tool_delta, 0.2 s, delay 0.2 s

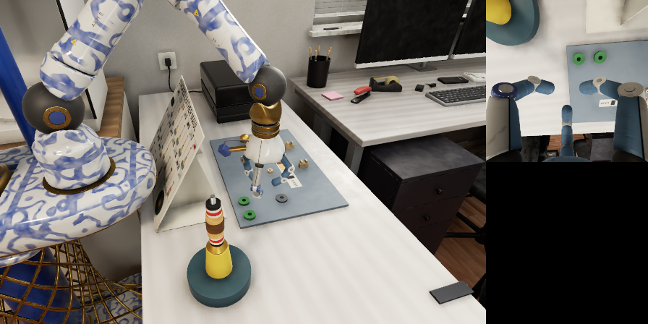R 43 471 569, -1 100 0, 32 1 95, 42, tips 0 -29 132, 25 14 132, -25 15 133. Base. Camera 607, -1 57 82, 100 1 0

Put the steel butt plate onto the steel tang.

R479578563499499492500t500501500i500500500m500500500 B500500500
